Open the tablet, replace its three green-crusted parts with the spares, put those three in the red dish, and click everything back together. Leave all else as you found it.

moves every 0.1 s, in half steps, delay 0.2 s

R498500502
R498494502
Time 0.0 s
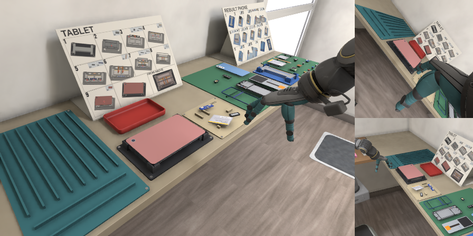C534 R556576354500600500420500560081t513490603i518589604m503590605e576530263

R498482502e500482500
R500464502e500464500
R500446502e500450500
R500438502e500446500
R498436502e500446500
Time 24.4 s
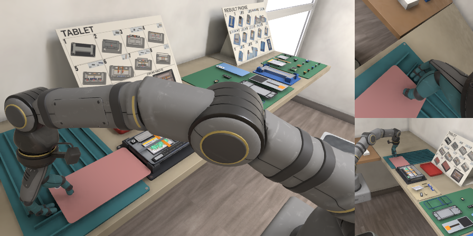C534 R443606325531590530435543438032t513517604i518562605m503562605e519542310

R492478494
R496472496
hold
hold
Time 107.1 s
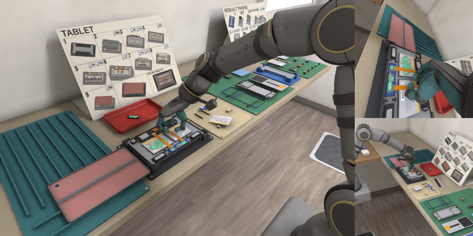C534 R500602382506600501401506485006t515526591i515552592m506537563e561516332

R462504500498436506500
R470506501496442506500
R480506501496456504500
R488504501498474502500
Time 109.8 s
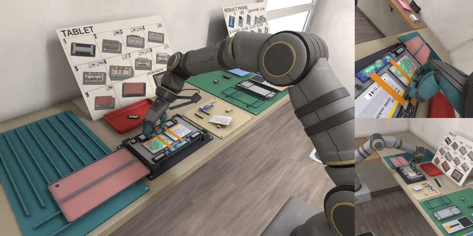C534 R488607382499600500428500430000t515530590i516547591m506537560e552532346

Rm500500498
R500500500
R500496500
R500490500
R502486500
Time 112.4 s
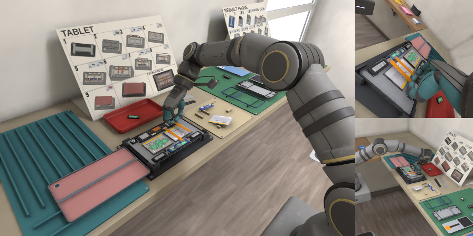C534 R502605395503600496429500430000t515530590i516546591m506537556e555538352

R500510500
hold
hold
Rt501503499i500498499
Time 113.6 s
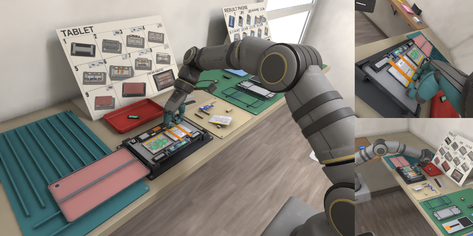C534 R502607395503600497429500430004t515527589i516549591m506537556e555539352

Rt499495501i498507501
Ri498505501m500500503
Rt500499501i499502501m500500502
R500500500t500501500i500498500
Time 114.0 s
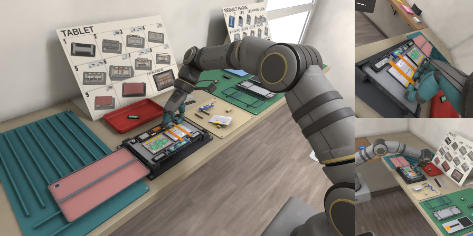C534 R502607395503600497429500430012t514522590i514557591m506537561e555539352

R500496500t501504499i501495499m500500498
R500490500t501505498i501494498
R500482502t501505499m500500497
R500478502t500499501i500502501m500500502
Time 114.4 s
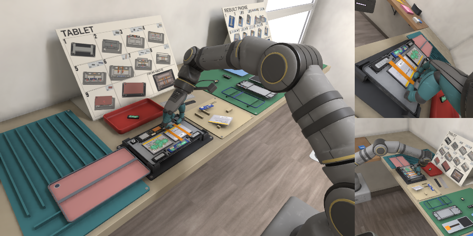C534 R502607395503600496429500430009t514524590i515554591m506537561e555538352

R500482500
Ri499503502
hold
hold
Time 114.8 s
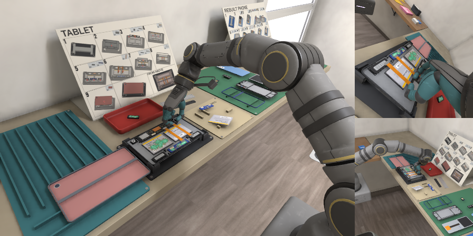C534 R502604395503600497429500430008t515525590i515554591m506536562e555538352

hold
R498494496500516500500t499494501i499505500
R496490490500534500500t499489501i499511499
R493486482500550500500t498485502i498515501
R491488476502560500500t499488501
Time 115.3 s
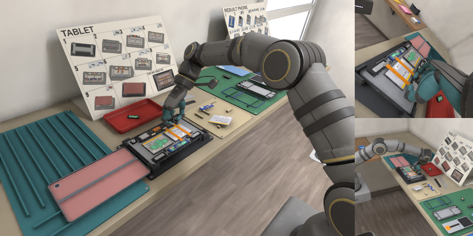C534 R502603394503600496424500435017t514519591i514560592m506537562e556535350

R486490467502566500500t499493501
R484492463502572500500
R480494457502576502500
R480496453504578502500
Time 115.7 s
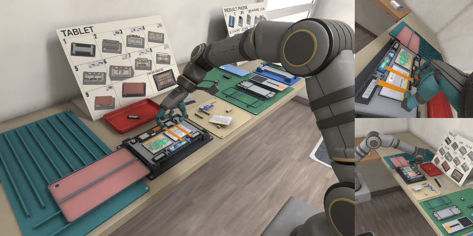C534 R500601389502600496406501467034t513508592i512571593m506537562e560523341

R480498451504580500500
R480500453502580500500
R480502457502578500500
R482502461502576498500
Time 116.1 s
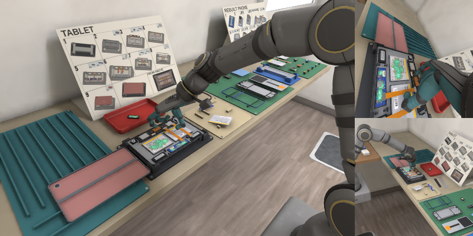C534 R496601383500600498400500507034t513508593i512571593m506537562e562516332

R486504467504572498500
R487506471504568498500
R489508477502562500500
R489508483502554500500
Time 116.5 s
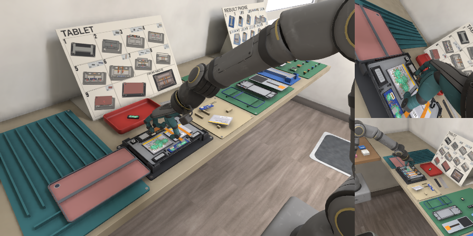C534 R494602376501600499412501548034t513508593i512571593m506537562e561511320

R492504492502536502500
hold
hold
hold
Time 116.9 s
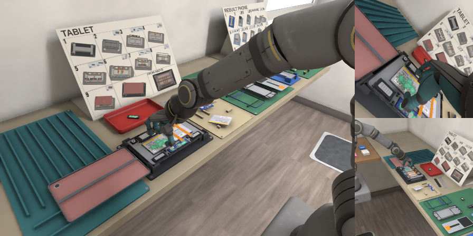C534 R492603373500600500430500571034t513508593i512571593m506537562e557510311

hold
hold
R500510500500502498500
R500520500
R500522500
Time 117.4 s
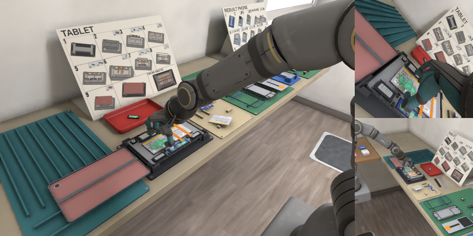C534 R492603373500600500430500572034t513508593i512571593m506537562e556510311

R500518502
hold
hold
hold
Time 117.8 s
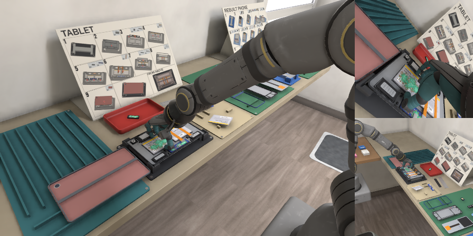C534 R492606373501600500431500572034t512508592i512571593m506537562e554511312

Rt501503498i501497498
Rt501505498i501495498
hold
Rt500502500i500498500
Rt500504500i500494500m500500498
Rt501505499i501494499m500500497
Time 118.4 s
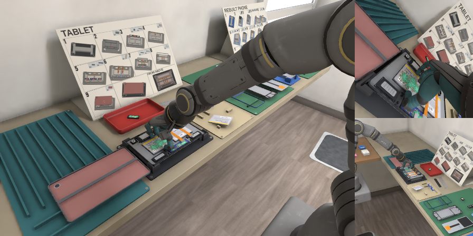C534 R492607373501600500431500572031t512510591i513570592m506537562e554511312

Rt501506499i501493499
Rt501507499m500500497
Rt501508499i501492499m500500497
Ri501491498
hold
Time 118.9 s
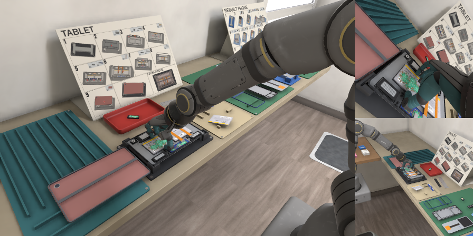C534 R492607373501600500431500572031t512510592i513569592m506537558e554511312

R500500500t501510499i501490498m500501498
R500498500
R500496500t501511498i502489498
Rt501509498i501491498m500500499
R500494502t501508498i501493498
R500492502
